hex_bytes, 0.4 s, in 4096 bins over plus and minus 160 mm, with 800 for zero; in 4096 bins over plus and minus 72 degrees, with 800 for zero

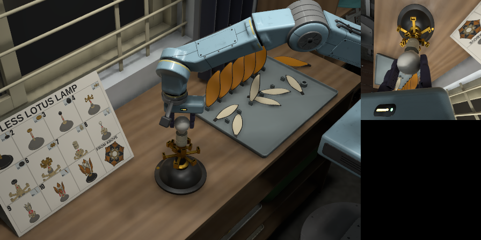R 0 920 994, 0 100 0, -100 0 3, 42. Base. Camera 1139, 1 67 74, 100 -2 0

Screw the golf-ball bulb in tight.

75E7C68057FC7FFC3588A800800800
